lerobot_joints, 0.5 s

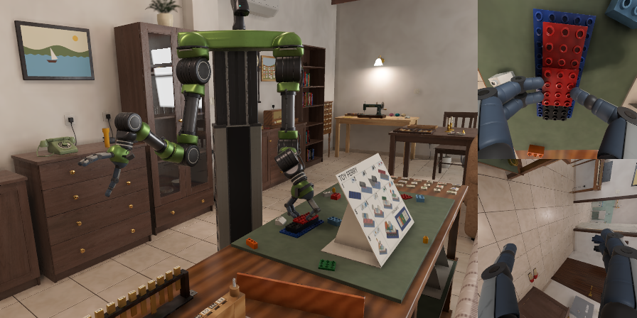R joints 44 7 120 0 -109 1, 466 -593 1056, 61 -60 -52, 36 -38 85, 126, tips 0 -75 146, 12 74 147, -12 74 147. L joints -19 -1 101 -34 -76 -122, 494 141 845, 2 0 -100, 80 60 1, 36, tips 0 26 129, 12 -27 130, -12 -26 130. Torso joints 682. Base. Camera 1687 -310 1350, -96 17 -20, 18 98 -3
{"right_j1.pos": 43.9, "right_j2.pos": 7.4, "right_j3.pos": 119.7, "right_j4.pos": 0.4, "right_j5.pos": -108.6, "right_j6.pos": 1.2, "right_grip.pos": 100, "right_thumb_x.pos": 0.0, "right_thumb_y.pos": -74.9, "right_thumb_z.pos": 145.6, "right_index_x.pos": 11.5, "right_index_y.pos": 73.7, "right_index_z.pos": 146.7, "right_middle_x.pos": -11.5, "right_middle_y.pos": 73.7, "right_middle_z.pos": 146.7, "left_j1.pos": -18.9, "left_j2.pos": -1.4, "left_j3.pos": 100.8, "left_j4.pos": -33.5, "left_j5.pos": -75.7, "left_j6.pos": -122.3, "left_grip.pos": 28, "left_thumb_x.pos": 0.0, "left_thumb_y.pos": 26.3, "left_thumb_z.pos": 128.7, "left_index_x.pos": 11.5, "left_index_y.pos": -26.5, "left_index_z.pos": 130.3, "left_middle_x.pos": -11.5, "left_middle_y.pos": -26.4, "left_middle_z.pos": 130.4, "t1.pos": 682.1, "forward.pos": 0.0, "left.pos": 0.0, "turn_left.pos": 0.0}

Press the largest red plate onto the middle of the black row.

{"right_j1.pos": 43.6, "right_j2.pos": 7.7, "right_j3.pos": 119.4, "right_j4.pos": 0.2, "right_j5.pos": -108.7, "right_j6.pos": 1.4, "right_grip.pos": 100, "right_thumb_x.pos": 0.0, "right_thumb_y.pos": -74.8, "right_thumb_z.pos": 145.6, "right_index_x.pos": 11.5, "right_index_y.pos": 73.6, "right_index_z.pos": 146.8, "right_middle_x.pos": -11.5, "right_middle_y.pos": 73.6, "right_middle_z.pos": 146.8, "left_j1.pos": -18.9, "left_j2.pos": -1.2, "left_j3.pos": 96.4, "left_j4.pos": -34.1, "left_j5.pos": -72.6, "left_j6.pos": -120.1, "left_grip.pos": 17, "left_thumb_x.pos": 0.0, "left_thumb_y.pos": 22.5, "left_thumb_z.pos": 127.8, "left_index_x.pos": 11.5, "left_index_y.pos": -22.4, "left_index_z.pos": 129.5, "left_middle_x.pos": -11.5, "left_middle_y.pos": -23.2, "left_middle_z.pos": 129.8, "t1.pos": 681.0, "forward.pos": 0.0, "left.pos": 0.0, "turn_left.pos": 0.0}
